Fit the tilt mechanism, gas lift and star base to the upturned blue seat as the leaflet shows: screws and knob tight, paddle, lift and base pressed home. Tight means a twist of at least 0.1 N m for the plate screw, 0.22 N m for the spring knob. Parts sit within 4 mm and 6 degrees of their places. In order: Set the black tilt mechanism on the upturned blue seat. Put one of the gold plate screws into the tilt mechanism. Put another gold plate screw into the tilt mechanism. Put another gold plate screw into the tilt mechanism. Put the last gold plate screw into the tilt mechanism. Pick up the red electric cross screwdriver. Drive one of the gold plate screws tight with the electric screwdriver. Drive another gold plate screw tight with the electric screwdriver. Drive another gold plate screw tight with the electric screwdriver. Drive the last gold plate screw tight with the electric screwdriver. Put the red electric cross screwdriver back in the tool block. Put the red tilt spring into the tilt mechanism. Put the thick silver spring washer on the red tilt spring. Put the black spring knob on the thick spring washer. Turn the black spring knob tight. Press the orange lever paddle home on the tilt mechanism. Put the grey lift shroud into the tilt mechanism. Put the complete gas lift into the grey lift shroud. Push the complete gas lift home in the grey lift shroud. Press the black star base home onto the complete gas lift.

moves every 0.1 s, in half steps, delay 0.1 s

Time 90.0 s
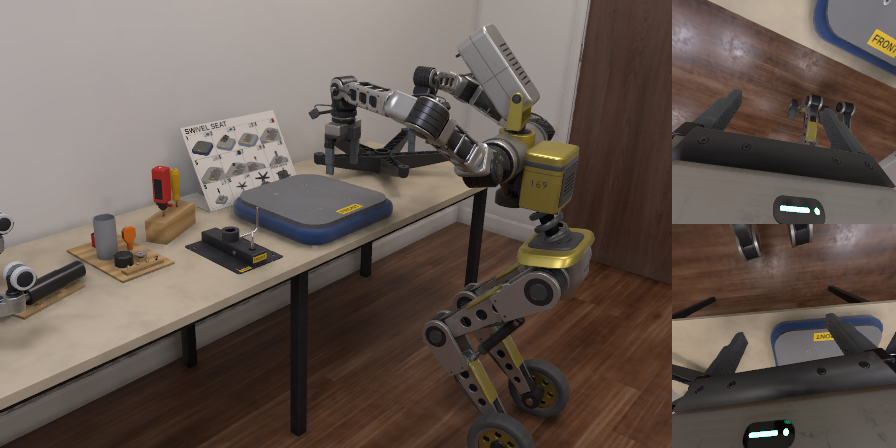C522 R565646778500600500445500417110e608609834 L504642706500600500555500584110e551592652

hold
B497500504
B490500514
B480500528
L503498497 B470499542
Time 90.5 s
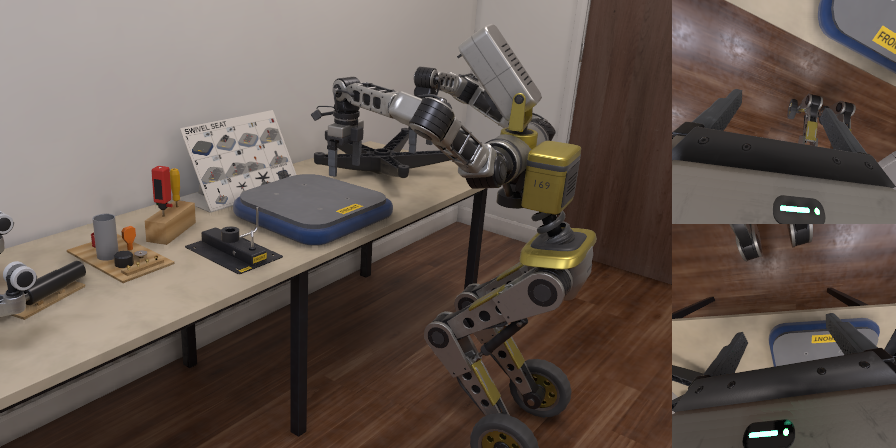C522 R567646773500600500448500414110e607610830 L508642698500600500551500586110e558592646

B462498553
R500500497 L503500497 B455497562
R500500497 B451497569
B448497572
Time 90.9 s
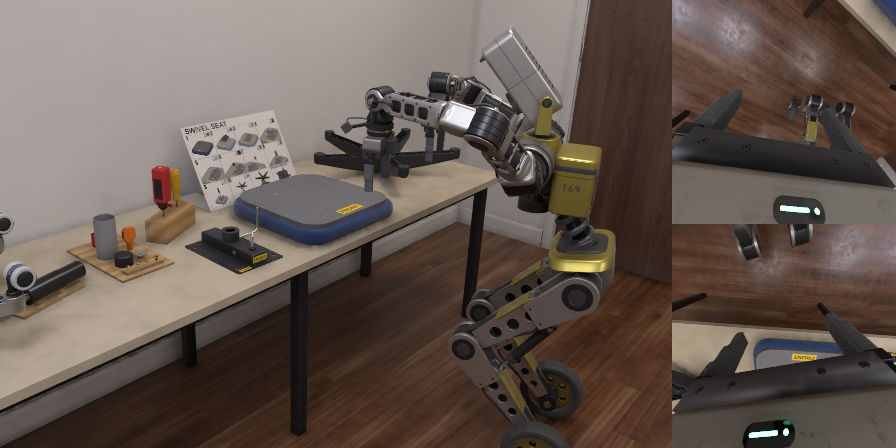C522 R577646750500600500465500406110e606610813 L534642665500600500535500594110e592593623

B448497573
L500498500 B450496571
B454496566
B459497558
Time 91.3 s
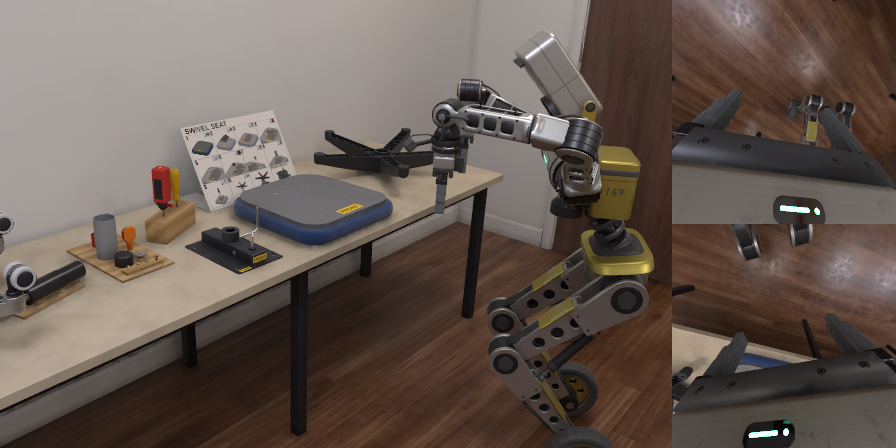C522 R595646726500600500486500401110e609609795 L570642634500600500514500599110e637593606

B466499548
R499500502 B475499536
B484500522
L497502503 B494500510
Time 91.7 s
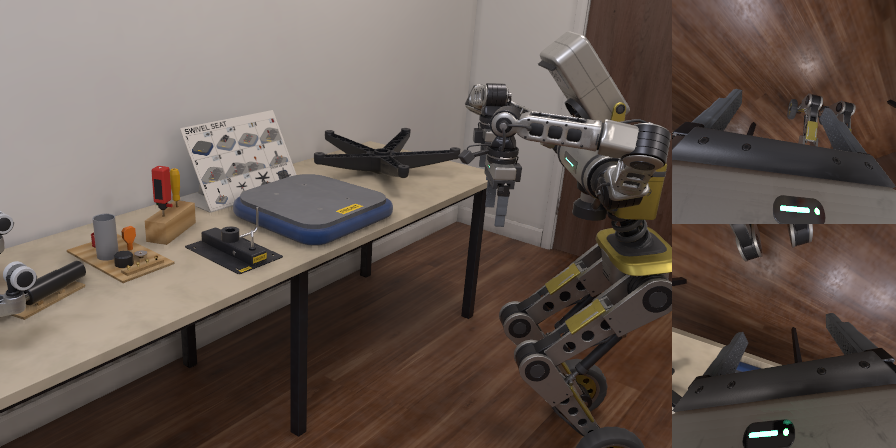C522 R606646716500600500498500400110e612609785 L593641621500600500502500600110e662593601

R499500502 L497502503 B504500507
B514500513
L497500500 B522501525
B530501536
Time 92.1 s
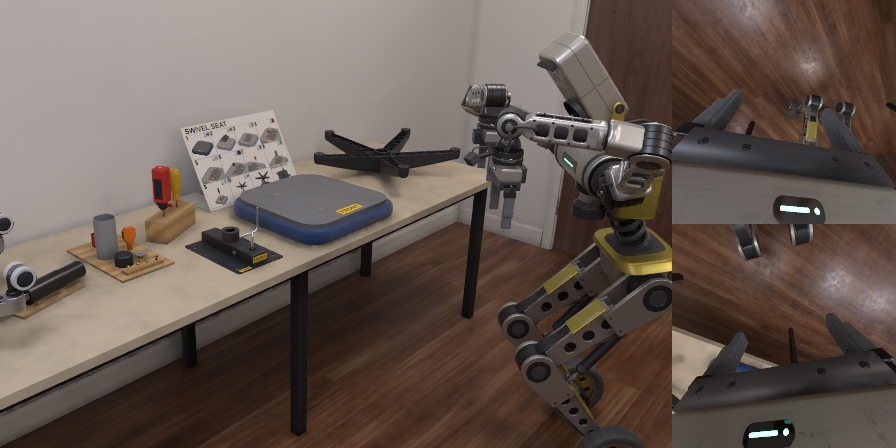C522 R601646712500600500502500400110e604609782 L591641617500600500498500600110e661592600

L500502497 B538502546
R498502499 B545502554
B551503561
L501500498 B556503567
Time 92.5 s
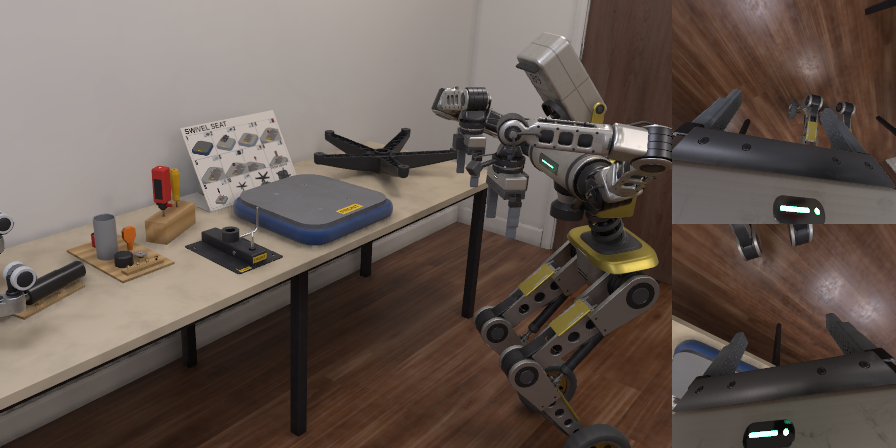C522 R583646696500600500518500402110e575609765 L589642601500600500482500598110e661593595

B560504572
B563505576
B565505578
B565505578
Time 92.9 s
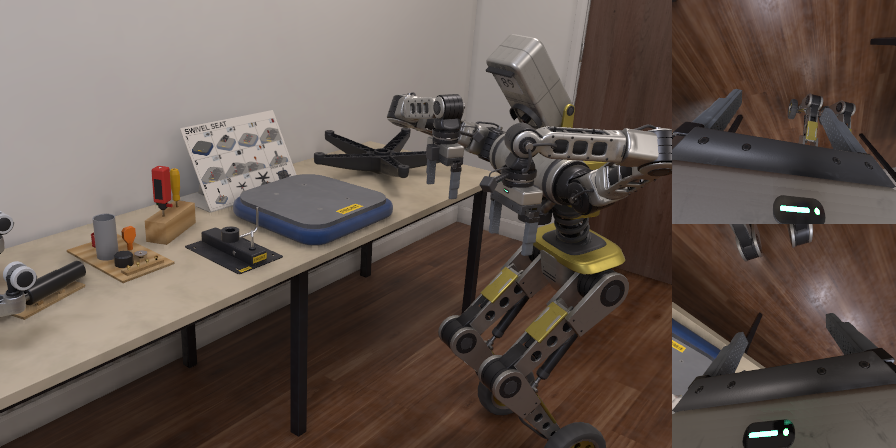C522 R563646669500600500540500408110e539609735 L590642578500600500460500591110e662593589

B564504577
B562504575
B559504571
B555504565
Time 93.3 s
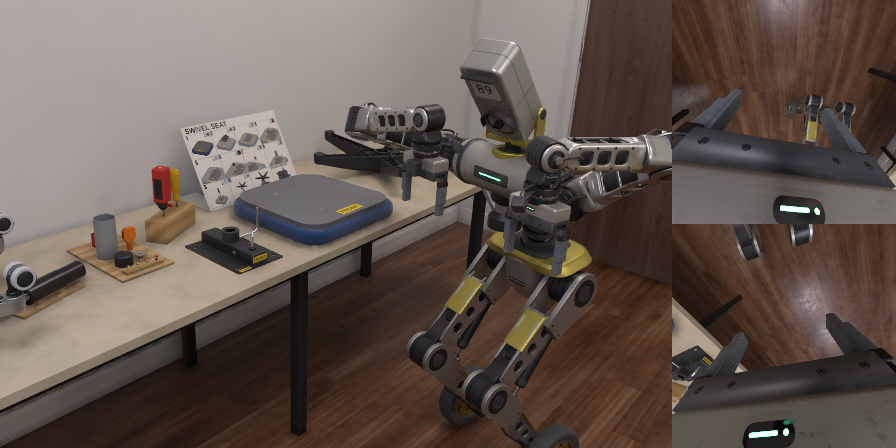C522 R549646638500600500560500420110e511610697 L597642556500600500440500580110e664593583

B550503559
B543502552
B535501543
B527501533
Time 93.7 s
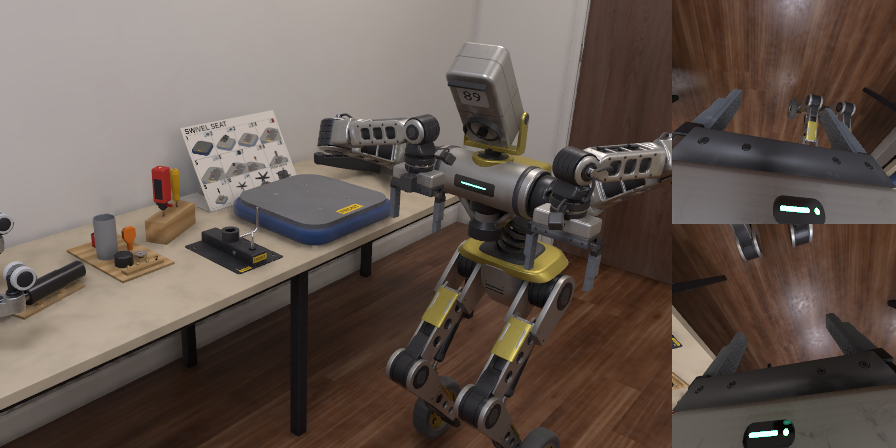C522 R544646615500600500572500431110e497610666 L604642541500600500428500569110e666593579

L499498502 B519501523
B511500513
R500498503 L499500502 B505500502
B507500491
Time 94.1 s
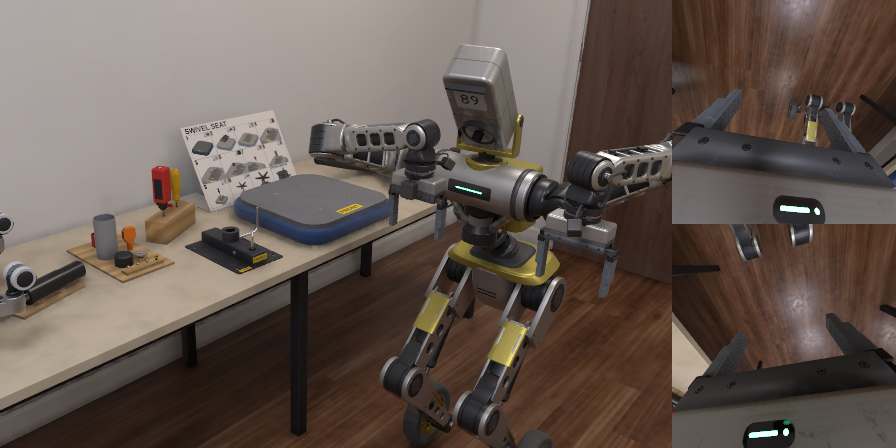C522 R543646608500600500575500434110e493609657 L606642537500600500425500566110e666593577

B516499480
R497502497 B527499470
R496502499 L496500499 B537499460
L496500499 B545498451
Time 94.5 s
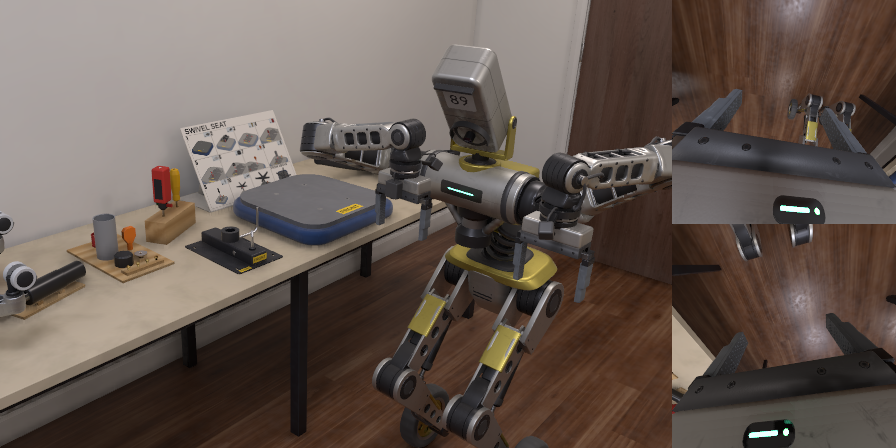C522 R530646606500600500569500428110e485609659 L587641530500600500431500572110e650592564

B551497443
B556497437
B561496431
B565496427
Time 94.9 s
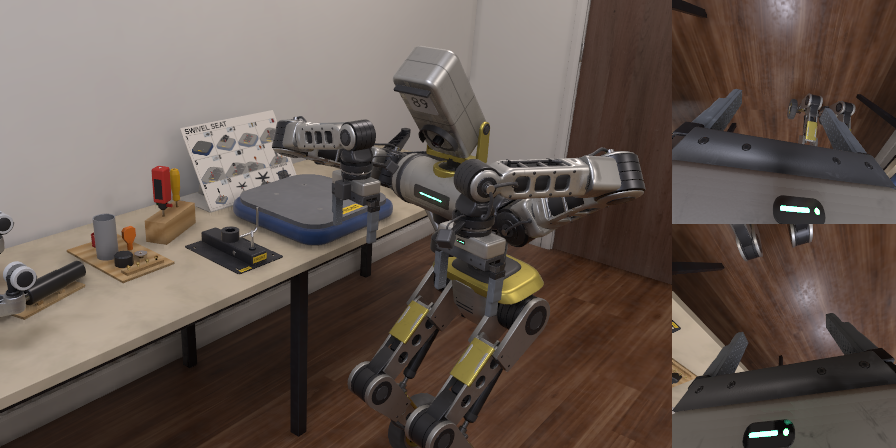C522 R501646603500600500554500416110e466609664 L542642517500600500446500584110e610592539

L497500500 B567495425
R499500502 B568495424
L499500502 B567495424
B565496426
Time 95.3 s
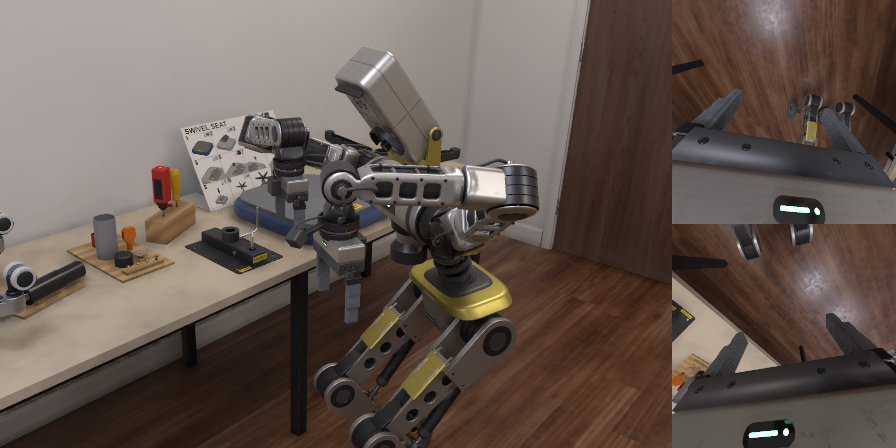C522 R464646608500600500533500406110e446610675 L485642515500600500467500594110e556592520

B562496429
B558496434
B552497441
L503498500 B545498449
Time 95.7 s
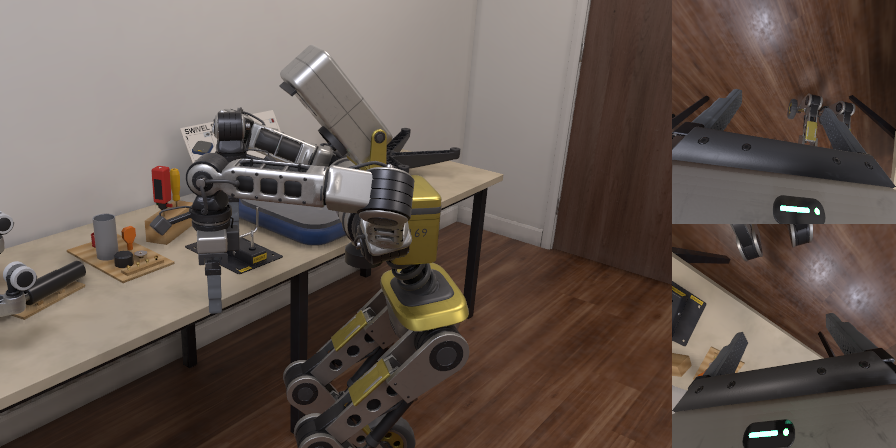C522 R435646619500600500513500401110e430610688 L436642524500600500486500599110e507592514

B538498457
B530499467
R501500498 B520500477
L504500498 B511500487
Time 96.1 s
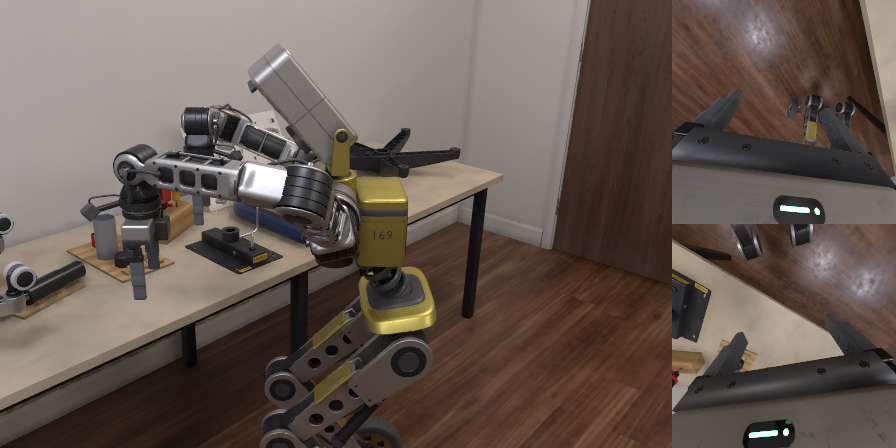C522 R420646627500600500503500400110e423610696 L411642532500600500497500600110e481592515

hold
hold
L501500498
hold
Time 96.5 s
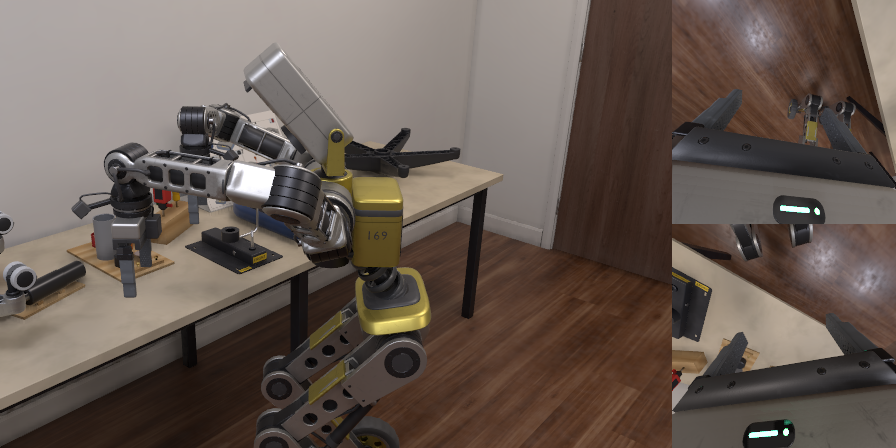C522 R420646627500600500502500400110e423610697 L410642532500600500498500600110e480592515

hold
R500500500500542500500e515468507
R500500500500582500500
R500498500500598500500
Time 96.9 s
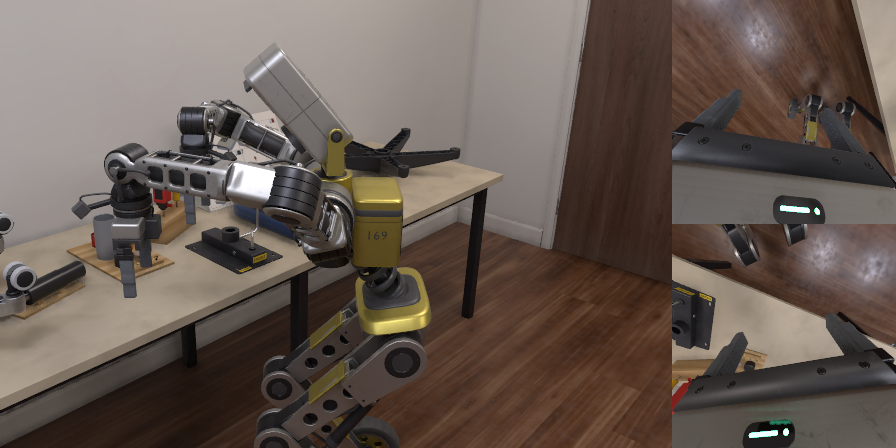C522 R420646627500600500472500404110e425605698 L410642532500600500498500600110e480592515

R500500500500598500500e515472505
R500500500500598500500
R500500500500598500500
R500500500500598500500
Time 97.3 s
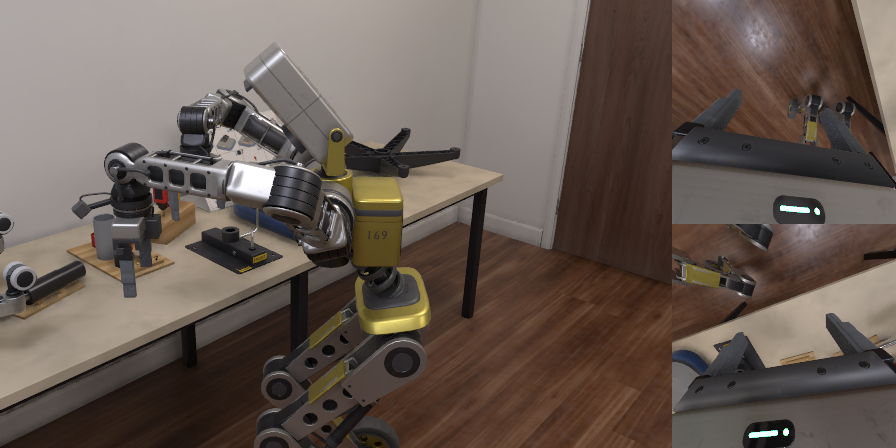C522 R420646627500600500414500449110e428599698 L410642532500600500498500600110e480592515

R500500500500598500500e520470501
R500500500500598500500
R500498500500598500500
R500500500500598500500
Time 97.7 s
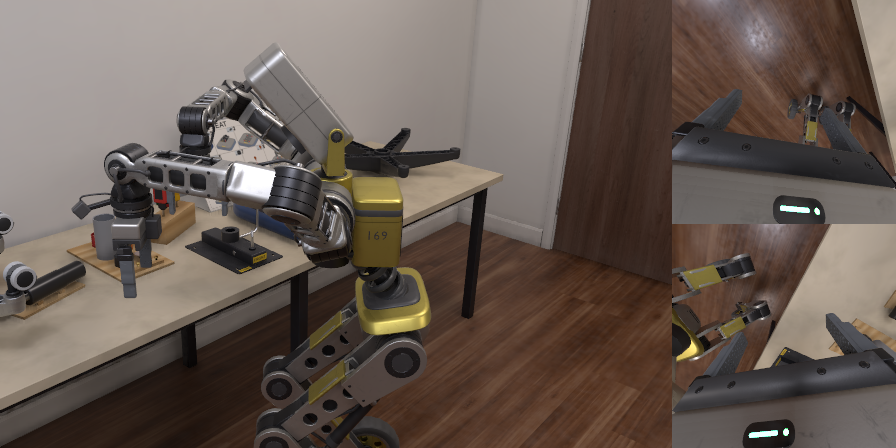C522 R420646627500600500402500521110e432593698 L410642532500600500498500600110e480592515

R500500500499598502500
R500500500499598502500
R500500503500592500500
R501506514500562500500
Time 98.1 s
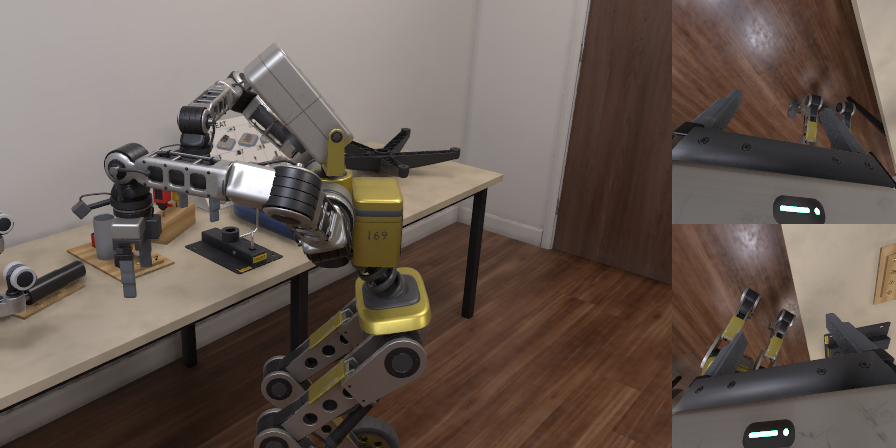C522 R420646627500600500441500581110e436588698 L410642532500600500498500600110e480592515

R502514528500530500500
R502524552500522500500
R504536575500528500480
R505542589500532500500
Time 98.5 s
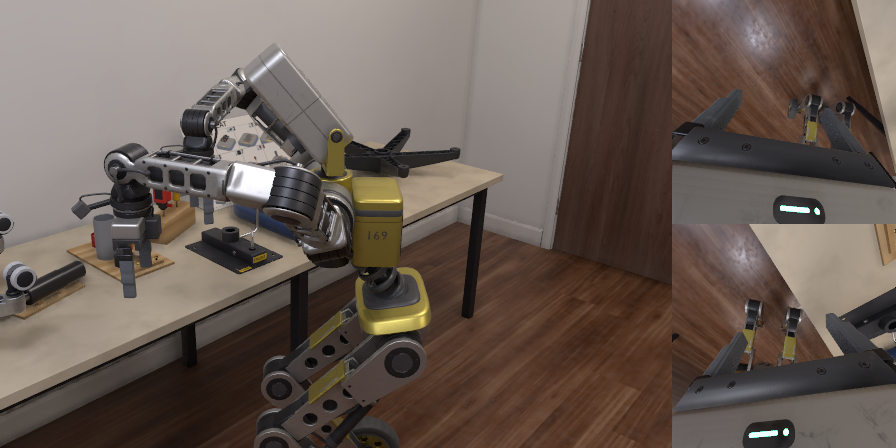C522 R420651638500600500462500592098e439589708 L410642532500600500498500600110e480592515

R505544592500534500500
R505544595501536498500
R505544595501536498500
R505544595500536500500e545530576
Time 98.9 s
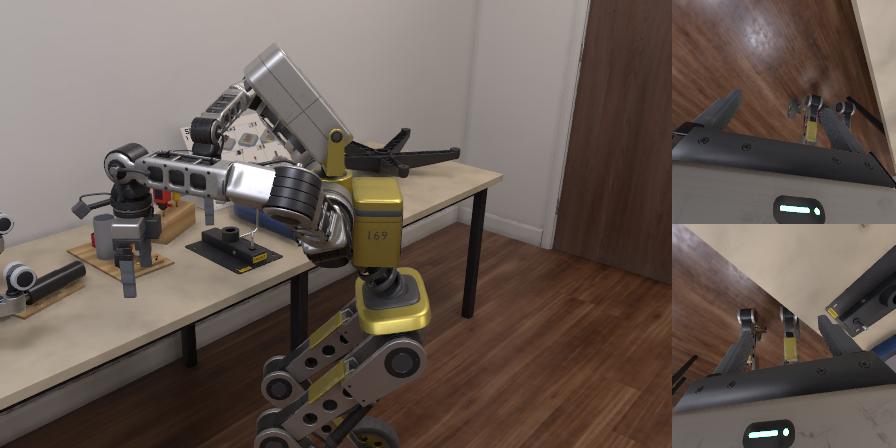C522 R421661659500600500488500599090e445595726 L410642532500600500498500600110e480592515

R505544595500536500500
R507544593500536500500
R505544595503536500500
R505544595503536500500e552576569
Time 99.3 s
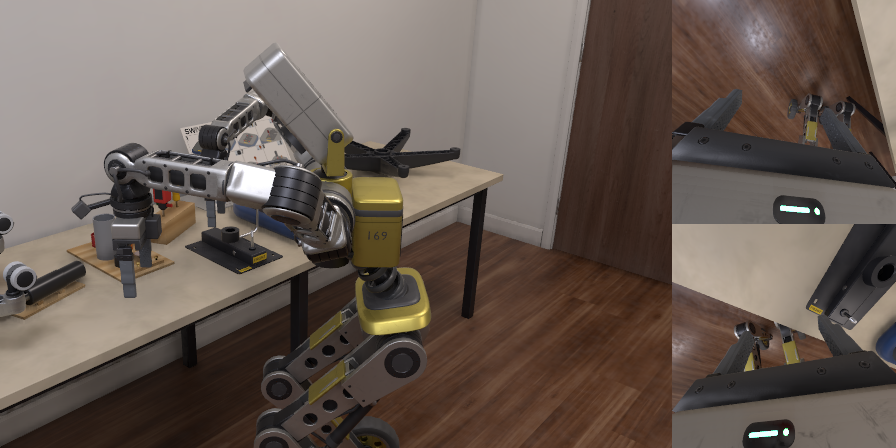C522 R422671680500600499516501599090e457605743 L410642533500600500498500600110e480593515

R505544595501536498500e556594567
R505546595500536500500e566588555
R505544595502536501500e571582543
R505544595503536500500e570572532
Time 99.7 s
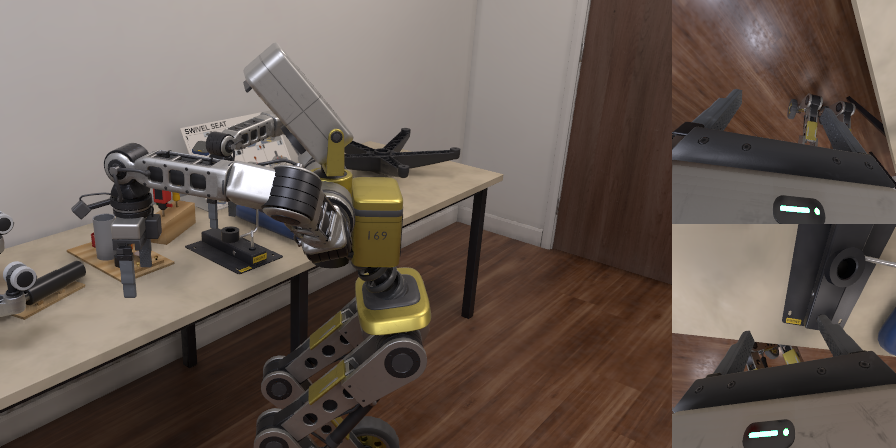C522 R423681701500600499542501591090e471624756 L410642532500600500498500600110e480592515

R505544595501536498500
R504542590500534500500
R504540583502530501500
R504530562503522500500
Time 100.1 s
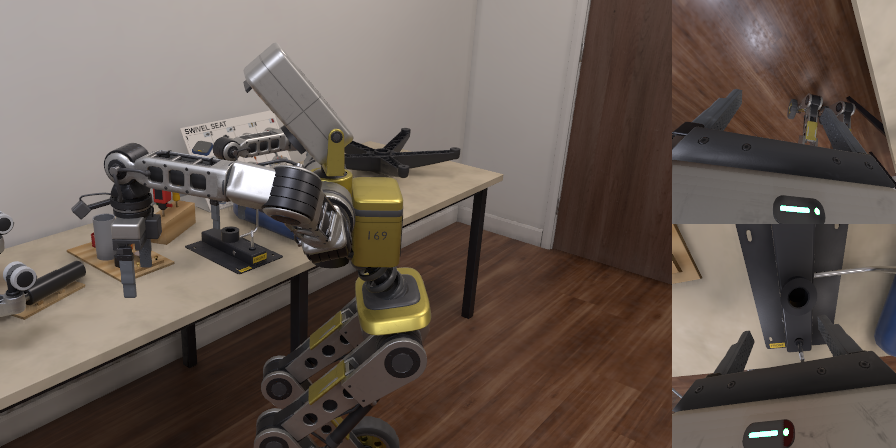C522 R424691721500600499564501577090e485636759 L410642533500600500498500600110e480592515

R501518538503514500500
R498506517502508501500
R500502506
R500500500500500500500
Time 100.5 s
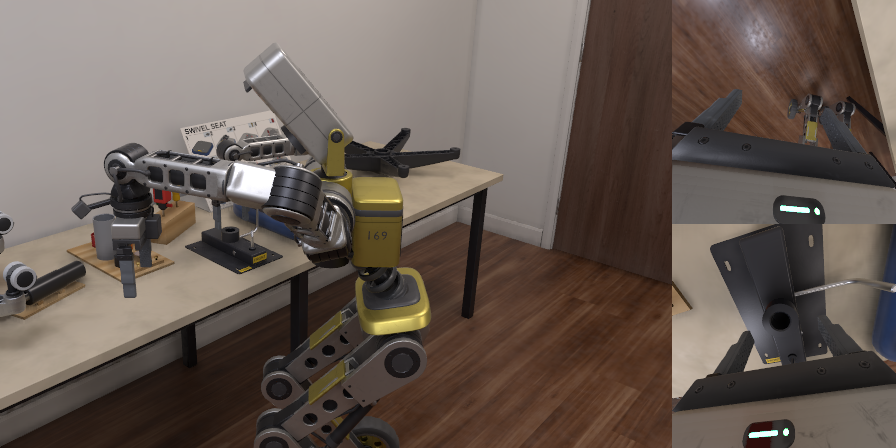C522 R424693726500600500570500572090e488638759 L410642532500600500498500600110e480592515

hold
R500502497
R500510497
R500522494
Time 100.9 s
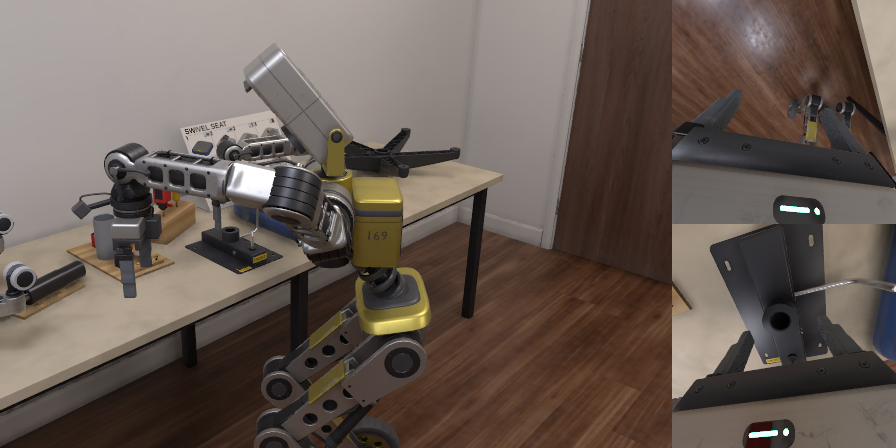C522 R424694726500600500569500572090e488638759 L410642532500600500498500600110e480592515

R500538494
R498552493
R498558496
R498556499
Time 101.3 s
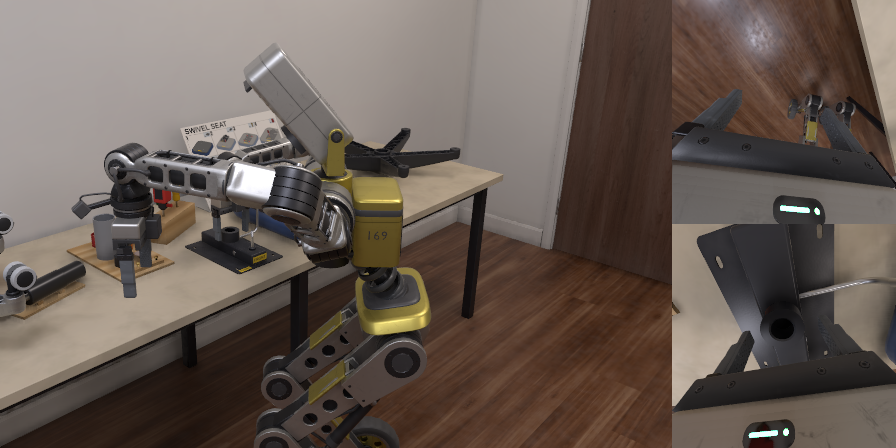C522 R424704724500600500569500572090e486637759 L410642532500600500498500600110e480592515

R500544500
R500530500
R500516500
hold
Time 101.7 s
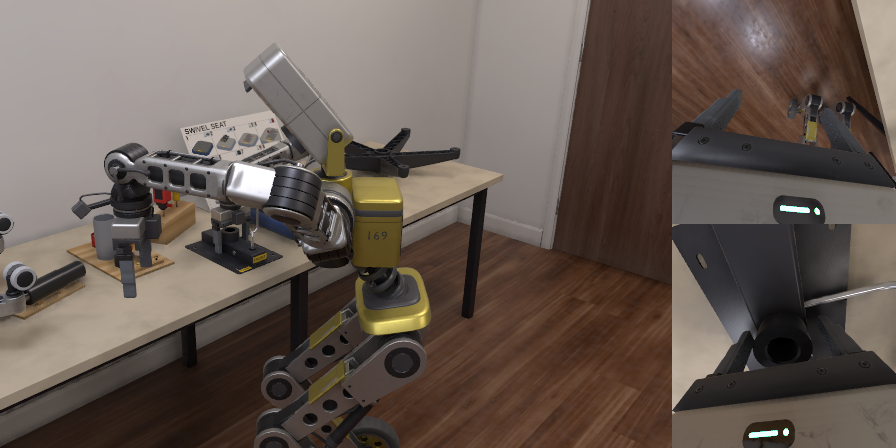C522 R424712724500600500569500572090e484637759 L410642532500600500498500600110e480592515

hold
R500500500500500500460
R500500500500500500460
R500500500500500500460
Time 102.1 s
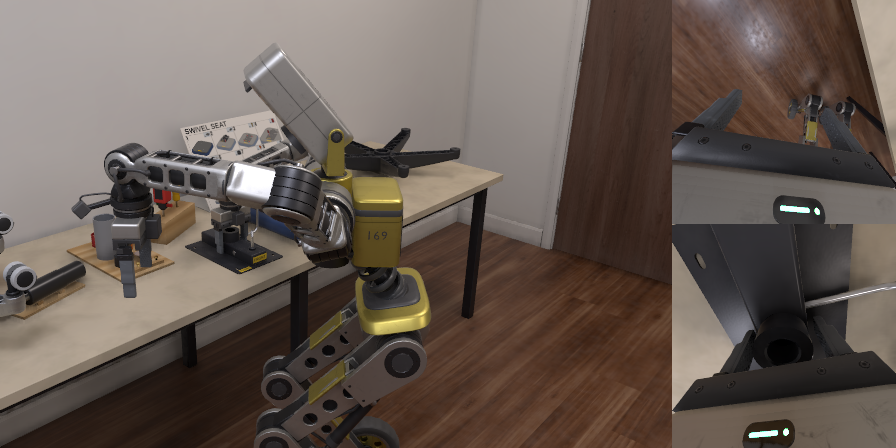C522 R424712724500600500569500572058e484637759 L410642532500600500498500600110e480592515

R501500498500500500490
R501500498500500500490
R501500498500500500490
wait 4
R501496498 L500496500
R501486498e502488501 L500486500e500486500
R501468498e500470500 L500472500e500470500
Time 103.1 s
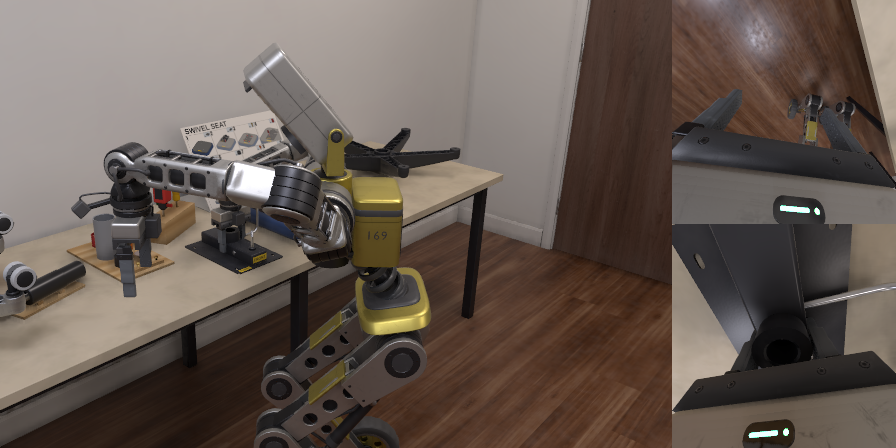C522 R424712724500600500569500572058e484636759 L410640533500600500498500600110e480591515

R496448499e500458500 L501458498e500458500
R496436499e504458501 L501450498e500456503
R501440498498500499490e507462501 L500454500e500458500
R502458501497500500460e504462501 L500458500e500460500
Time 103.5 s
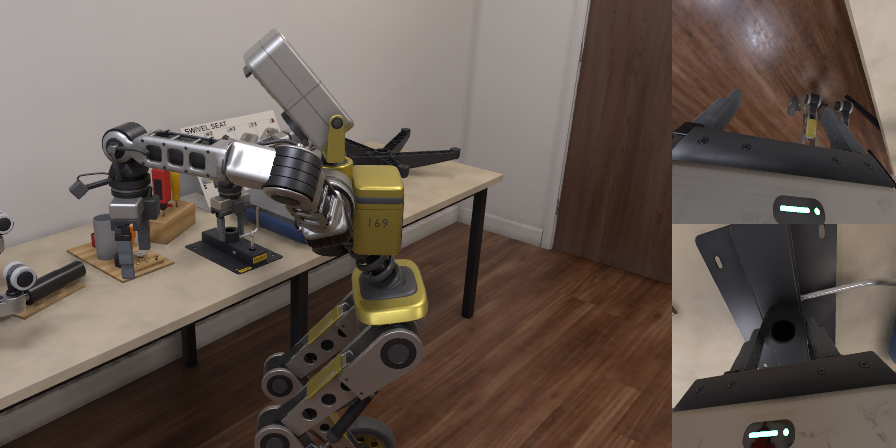C522 R424699724500600500569500572059e485627759 L410630533500600500498500600110e480582515

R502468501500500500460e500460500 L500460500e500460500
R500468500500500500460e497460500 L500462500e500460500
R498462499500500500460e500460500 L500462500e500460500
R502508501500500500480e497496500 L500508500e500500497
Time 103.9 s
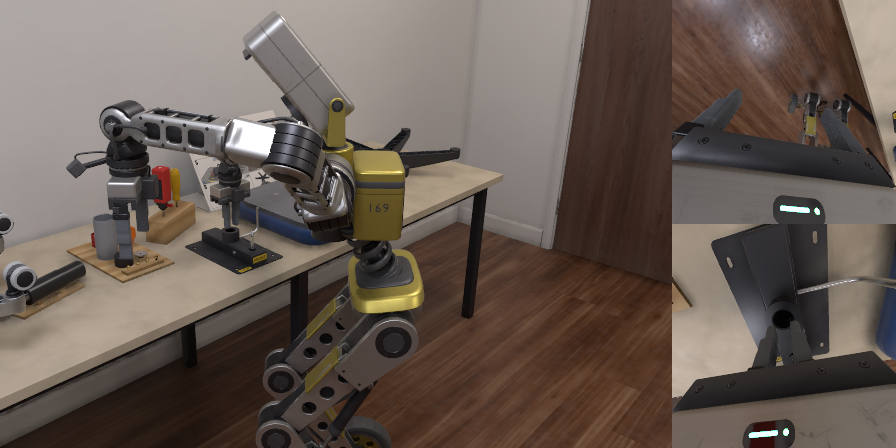C522 R424691724500600500569500572010e485619759 L410621532500600500498500600110e480573516

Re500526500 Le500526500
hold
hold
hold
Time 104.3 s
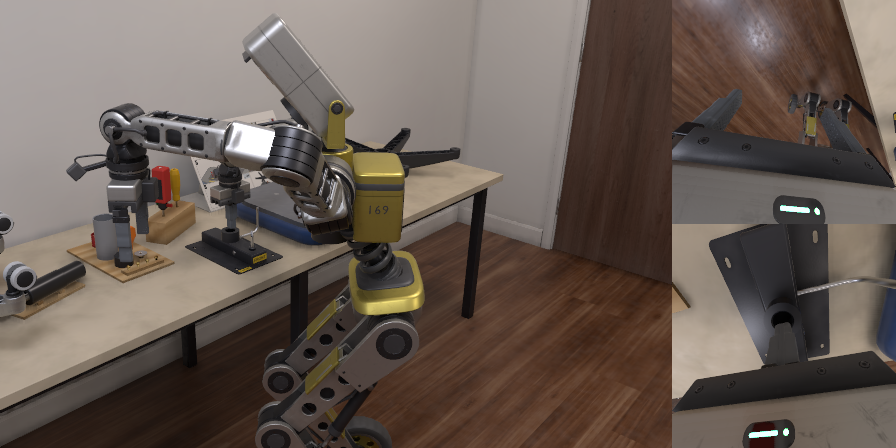C522 R424694724500600500569500572000e485622759 L410624533500600500498500600110e480576515

R501522498500500500540
R501540498500500500540
R501548498501502498540
R509562508501502496540
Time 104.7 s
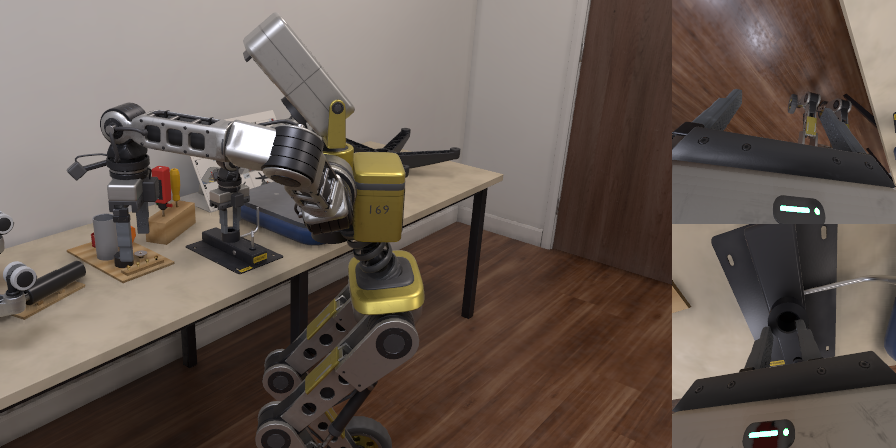C522 R423697723499600501569500572043e482621759 L410625532500600500498500600110e480576515

R512572508498500499540
R497506503497500500491
hold
R493504499
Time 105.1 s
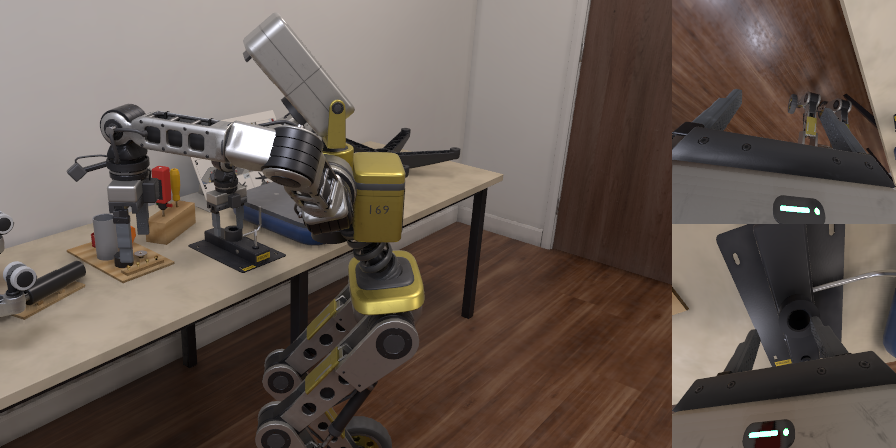C522 R421697722501600501569499572063e479620759 L410625533500600500498500600110e480576516

R500504500
L500498500
R498504499
R498502499
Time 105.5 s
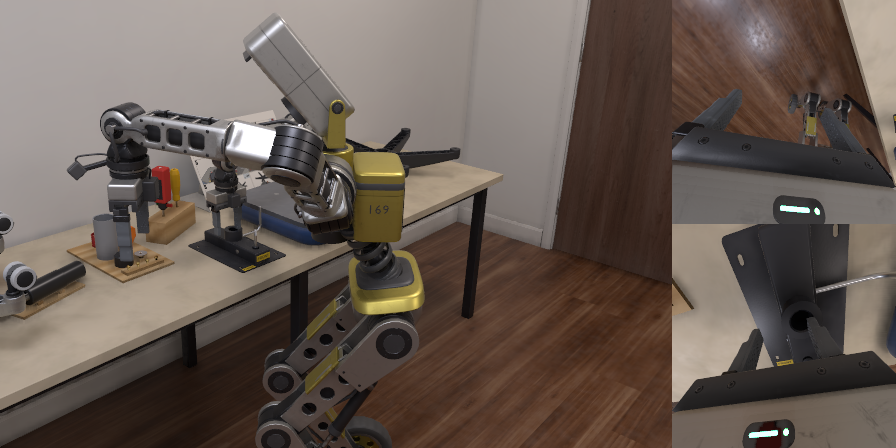C522 R421697722500600500569500572063e480621759 L410624532500600500498500600110e480576515

R500500500
R500498500
R500494500
R500488500
R500486500
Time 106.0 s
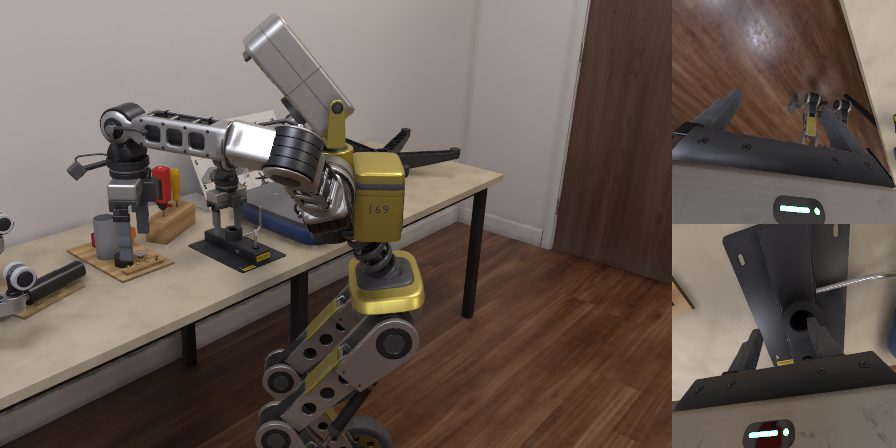C522 R421696722499600500569501572063e481621759 L410624532500600500498500600110e480576515

R502486501
R512486508
R519488511
R513494509
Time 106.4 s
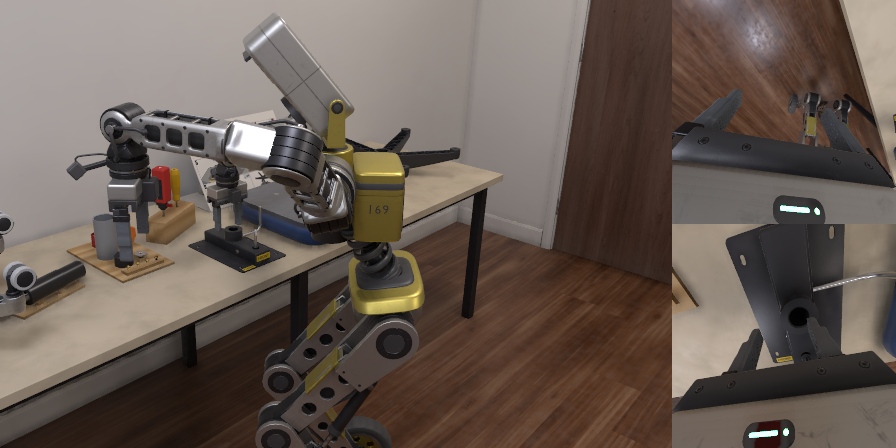C522 R423693723499600500569501572063e485622759 L410624532500600500498500600110e480576515

hold
hold
hold
R503512503
